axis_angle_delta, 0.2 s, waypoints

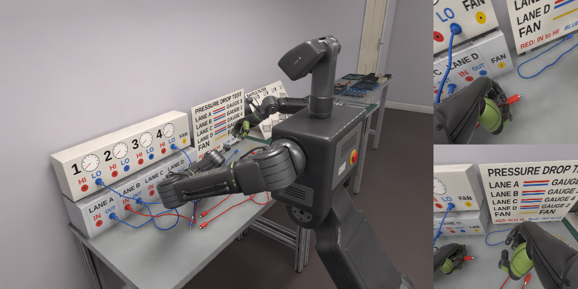R 487 -193 186, 12 58 -81, 94 -33 -10, 4, tips 18 33 106, 18 61 108, 6 43 74, -10 40 67, -21 39 60. L 511 -19 27, 1 -31 -95, -100 -4 0, 0, tips 18 -37 106, 19 -55 107, 7 -44 65, -9 -41 58, -21 -41 52. Base. Camera -299 785 738, 62 -66 -42, -75 -66 -6

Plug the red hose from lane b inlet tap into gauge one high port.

right position: 0.0 0.0 0.0; thumb: 0.0 0.0 0.0; index: 0.0 0.0 0.0; middle: 0.0 0.0 0.0; ring: 0.0 0.0 0.0; little: 0.0 0.0 0.0
left position: -3.3 0.2 2.3; gripper: 0.1; thumb: 0.0 -0.4 -0.2; index: 0.1 0.5 -0.2; middle: 0.0 -0.1 -0.2; ring: 0.0 0.0 -0.1; little: 0.0 -0.1 -0.2
base: 0.0 0.0 0.0
